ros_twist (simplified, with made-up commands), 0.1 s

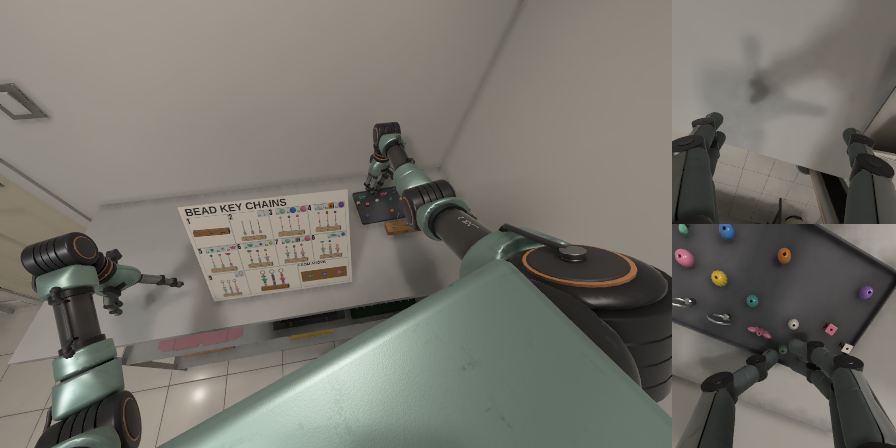R 617 -451 846, -1 0 -100, -23 97 0, 12, tips 0 -15 145, 12 14 146, -12 14 147. L 522 340 876, 0 0 -100, 0 -100 0, 126, tips 0 75 145, 12 -74 147, -12 -74 147. Base. Camera 120 -32 1486, 52 -26 -81, -44 -90 0

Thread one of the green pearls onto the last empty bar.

right_twist: {linear: {x: 0.000, y: 0.000, z: 0.000}, angular: {x: 0.00, y: 0.00, z: 0.00}}
right_gripper: {position: 0.012}
right_thumb: {thumb_x: 0.000, thumb_y: 0.000, thumb_z: 0.000}
right_index: {index_x: 0.000, index_y: 0.000, index_z: 0.000}
right_middle: {middle_x: 0.000, middle_y: 0.000, middle_z: 0.000}
left_twist: {linear: {x: 0.000, y: 0.000, z: 0.000}, angular: {x: 0.00, y: 0.00, z: 0.00}}
left_gripper: {position: 0.126}
left_thumb: {thumb_x: 0.000, thumb_y: 0.000, thumb_z: 0.000}
left_index: {index_x: 0.000, index_y: 0.000, index_z: 0.000}
left_middle: {middle_x: 0.000, middle_y: 0.000, middle_z: 0.000}
cmd_vel: {linear: {x: 0.000, y: 0.000}, angular: {z: 0.00}}
